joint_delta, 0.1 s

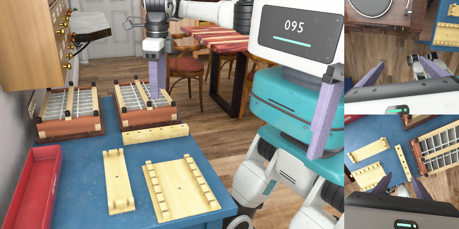R joints 85 76 -74 131 -83 100 99, 329 -304 933, 0 0 -100, -68 -73 0, 70. L joints 111 69 -82 124 112 -108 59, 330 290 1029, 0 0 -100, 0 -100 0, 128. Torso joints 317. Base. Camera 676 406 1263, -43 -77 -47, -87 49 0

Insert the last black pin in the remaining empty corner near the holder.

R506496495500500499504500 L501499501498502498500500 T499
